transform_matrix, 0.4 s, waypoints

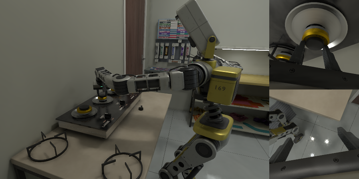R 275 -413 234, 28 38 -88, 81 -59 0, 110. L 647 240 132, 36 -29 -88, 63 78 0, 43. Base. Camera -187 874 517, 61 -73 -32, -77 -64 2
right matrix: 0.524 0.805 0.277 0.275 0.711 -0.593 0.377 -0.413 0.468 -0.001 -0.884 0.234; gripper: 0.110
left matrix: -0.685 0.631 0.365 0.647 0.560 0.776 -0.291 0.240 -0.467 0.005 -0.884 0.132; gripper: 0.043
base: 0.000 0.000 0.000

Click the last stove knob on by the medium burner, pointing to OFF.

right matrix: 0.523 0.805 0.279 0.274 0.712 -0.593 0.376 -0.413 0.468 0.002 -0.884 0.235
left matrix: -0.684 0.628 0.370 0.647 0.558 0.778 -0.288 0.239 -0.469 0.010 -0.883 0.136; gripper: 0.058
